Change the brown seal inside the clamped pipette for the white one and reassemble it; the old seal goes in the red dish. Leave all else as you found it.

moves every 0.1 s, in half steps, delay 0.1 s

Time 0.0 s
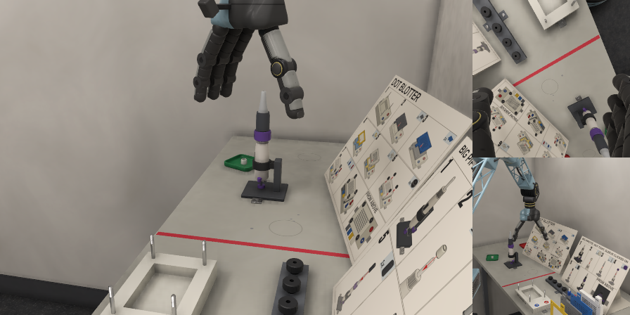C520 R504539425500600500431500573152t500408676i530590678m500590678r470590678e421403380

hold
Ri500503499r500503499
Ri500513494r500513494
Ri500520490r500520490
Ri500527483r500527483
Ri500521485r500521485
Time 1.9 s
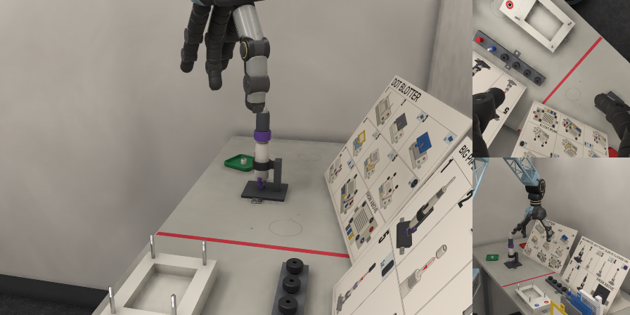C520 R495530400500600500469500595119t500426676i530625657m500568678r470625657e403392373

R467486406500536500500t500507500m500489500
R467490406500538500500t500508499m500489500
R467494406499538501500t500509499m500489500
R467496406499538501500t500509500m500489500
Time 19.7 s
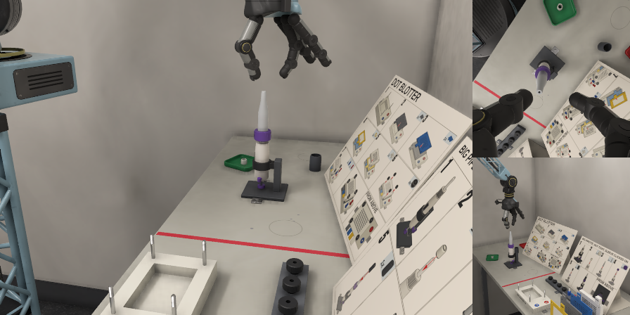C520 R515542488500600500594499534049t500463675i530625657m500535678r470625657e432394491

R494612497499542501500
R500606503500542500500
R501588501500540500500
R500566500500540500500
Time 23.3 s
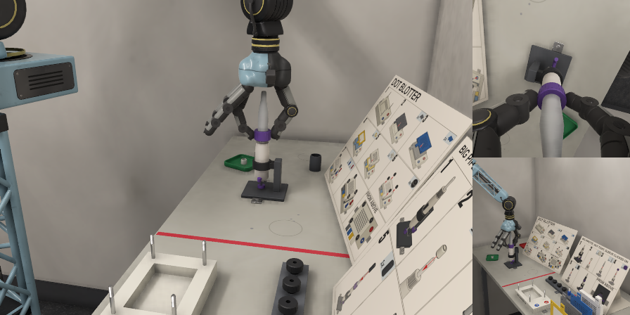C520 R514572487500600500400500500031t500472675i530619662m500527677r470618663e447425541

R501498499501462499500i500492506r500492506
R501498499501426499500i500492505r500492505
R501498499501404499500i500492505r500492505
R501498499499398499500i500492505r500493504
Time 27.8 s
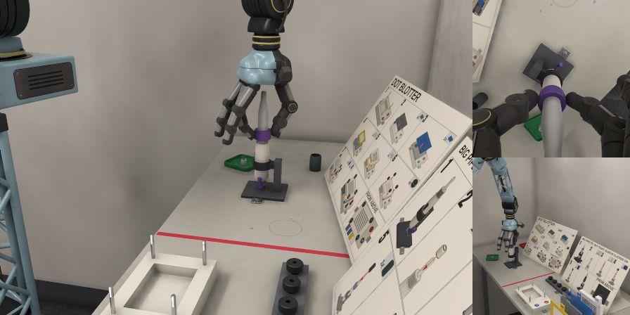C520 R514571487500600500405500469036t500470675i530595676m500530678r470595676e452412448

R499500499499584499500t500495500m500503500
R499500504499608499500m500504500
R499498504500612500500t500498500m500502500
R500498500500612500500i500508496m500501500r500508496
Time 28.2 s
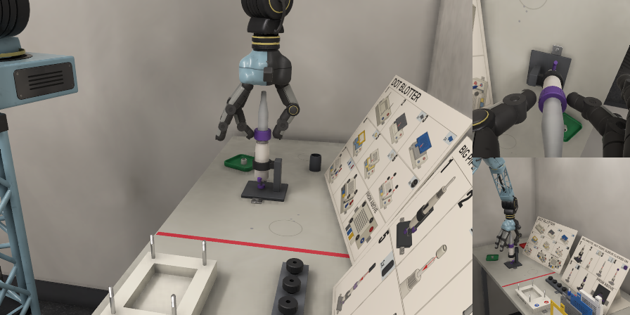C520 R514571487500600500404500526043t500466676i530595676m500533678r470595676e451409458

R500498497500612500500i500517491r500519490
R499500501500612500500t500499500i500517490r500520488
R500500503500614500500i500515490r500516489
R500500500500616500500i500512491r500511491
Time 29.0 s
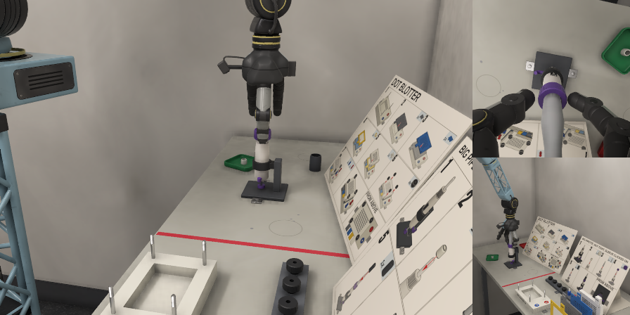C520 R514571487500600501541500591044t500465676i530623658m500533678r470622659e450406480

R499498501500616500500i500501499r500503497
R499500501499616501500
R500500500499616501500
R500500500499616501500
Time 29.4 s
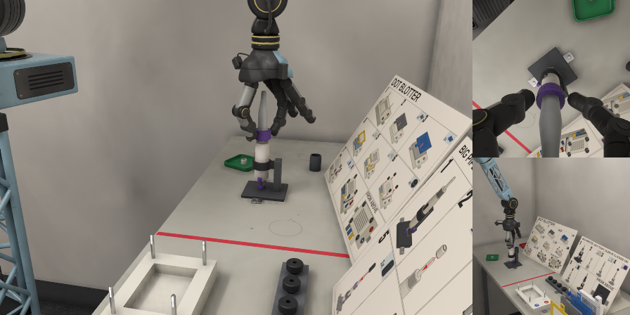C520 R514571487500600500591500542044t500465676i530624657m500533678r470622659e449406491

R499500501500616500500
R499500501500616500500
R500500503500612500500
R500500503499610501500
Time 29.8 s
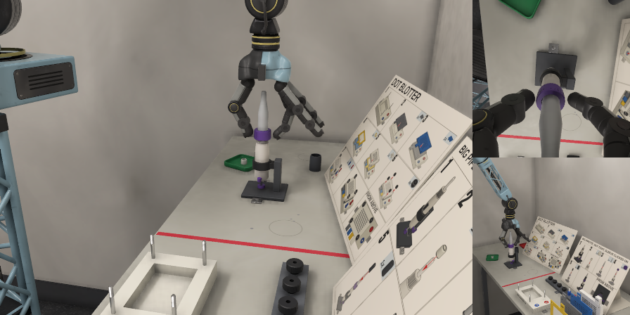C520 R514571487500600501592500462044t500465676i530624657m500533678r470622659e449407502

R500500500499610501500
R500500500499612501500
R499500501500612500500
R499500501500610500500
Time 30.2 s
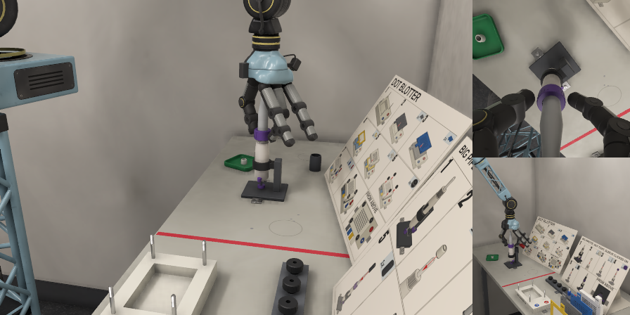C520 R514571487500600501529501404044t500465676i530624657m500533678r470622659e448410513

R499502501499606501500
R501500501499606501500
R501502501499606501500
R500500500499606501500
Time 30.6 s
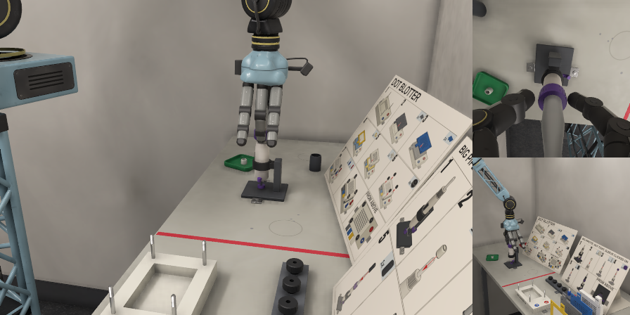C520 R514571487500600500464500407044t500465676i530624657m500533678r470622659e448415525

R500500500499604501500
R500500500499602501500e495534561
R500502500499600501500
R500502500500598500500
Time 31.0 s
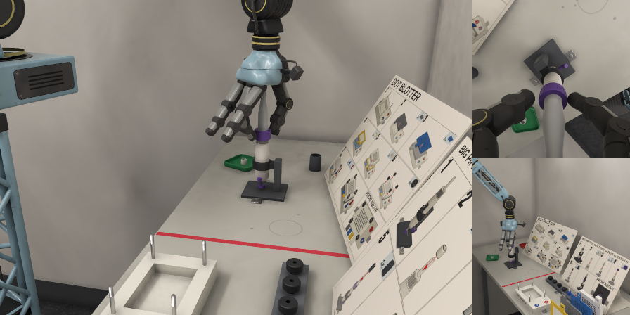C520 R514571487500600500411500455044t500465676i530624657m500533678r470622659e447422536

R500500500500582500500
R499500499500546500500
hold
R500500500
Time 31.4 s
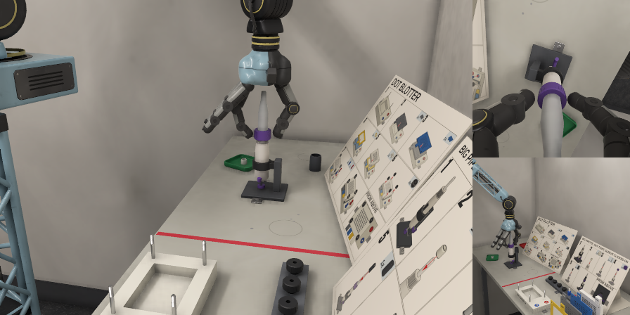C520 R514571487500600500400500500044t500465676i530624657m500533678r470622659e447425541

R500500500500500500500
hold
hold
Rt500501500m500498500r500503498
R499502499t500504500m500495500
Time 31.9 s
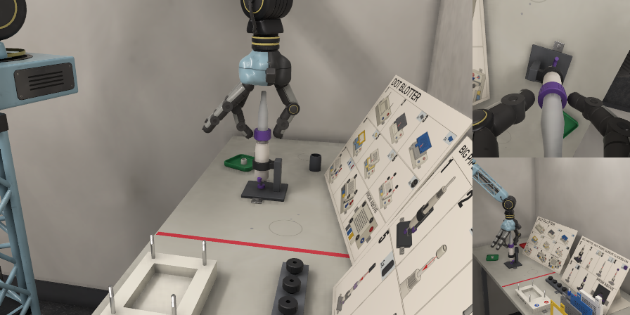C520 R514571487500600500400500500044t500465676i530624657m500533678r470622659e447425541

Rt500507500m500492500
R500500500500494500500t500509500m500495500
R500498500500462500500t500504500m500500499
R500500500500426500500t500504499i500499501m500490497r500499501
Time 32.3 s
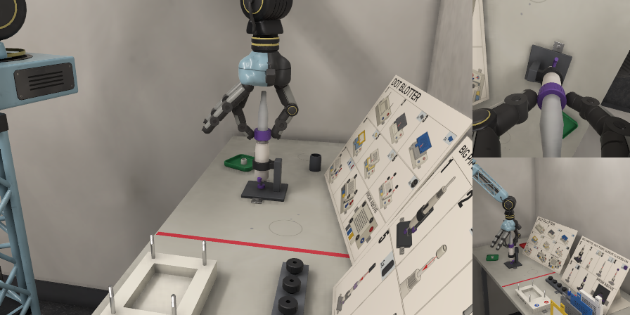C520 R514571487500600500400500491035t500471676i530624657m500529679r470624657e447424540

R500500500500404500500t500514495i500494505m500473490r500494505
R500498500499400499500t500524490i500493506m500459482r500493506
R500498500500398497500t500526489i500492506m500457479r500492506
R501496499501396499500t500526489i500492506m500456479r500492506
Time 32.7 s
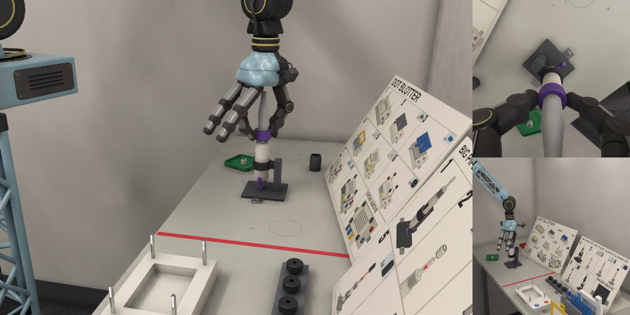C520 R514572487500600500429500430031t500473675i530618663m500527678r470618663e447418530

R501496499501394499500i500492506r500492506
R503496500501394499500i500492505r500492505
R503494500501394499500i500492505r500492505
R504494499501392499500i500492505r500492505
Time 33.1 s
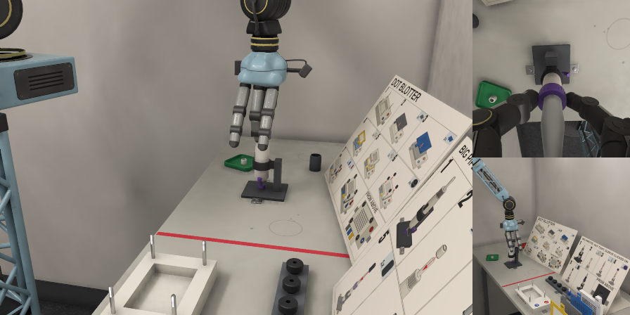C520 R514572487500600500486500401031t500472675i530609669m500527678r470609669e448413519

R506494500501390499500i500492505r500492505
R504494501501388499500i500492504r500492504
R504494501501388499500r500493503
R504492501501388499500
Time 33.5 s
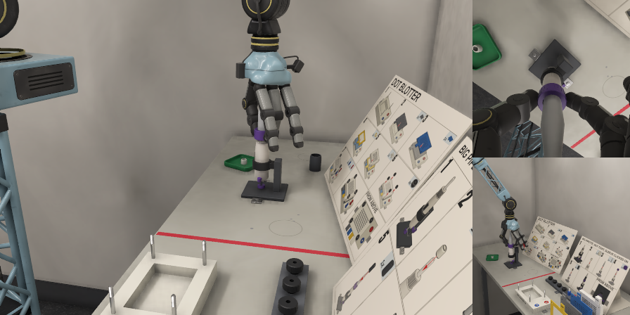C520 R514572487500600499560500420031t500472675i530599675m500527678r470599674e448409508

R504492501501388499500i500496501r500497502
R504492501501388499500
R504492501503386500500
R503492503501384501500
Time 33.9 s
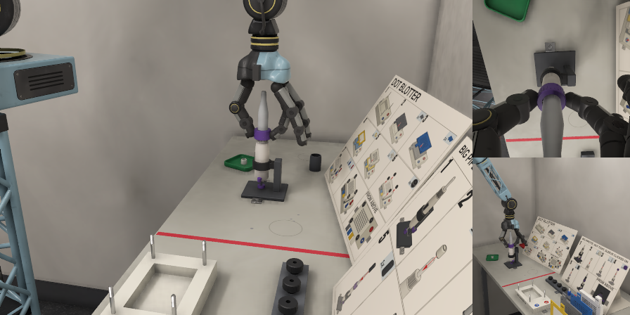C520 R514571486500600500599500486031t500472675i530594676m500526678r470596676e449407496

R501492501500382500500
R501492501500382500500
R501492501500382500500
R500492500501384501500
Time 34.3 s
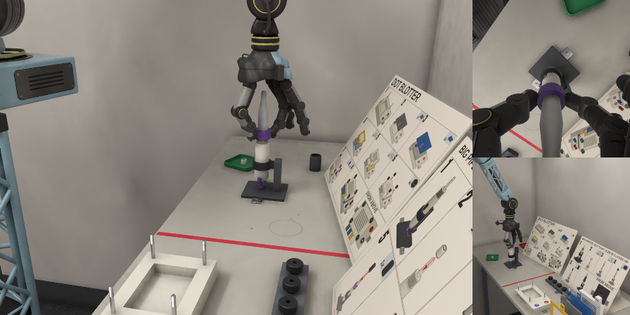C520 R514571487500600500577500563031t500472675i530594676m500526678r470595677e450406486

R499492501501384501500
R499492499500384500500
R499492499500382500500
R499492499500384500500
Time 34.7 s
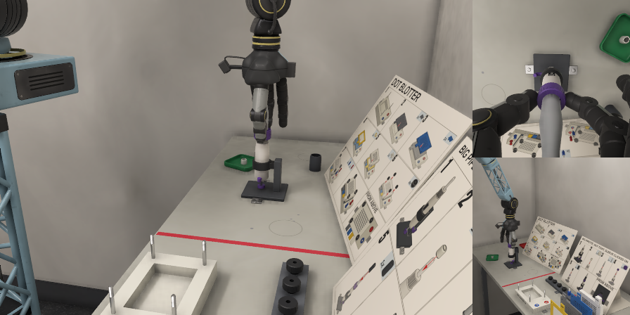C520 R514571487500600500506500600031t500472675i530594676m500526678r470595677e450406475

R500492497500384500500
R499492496500384500500
R499492496500386500500
R500492494500388500500
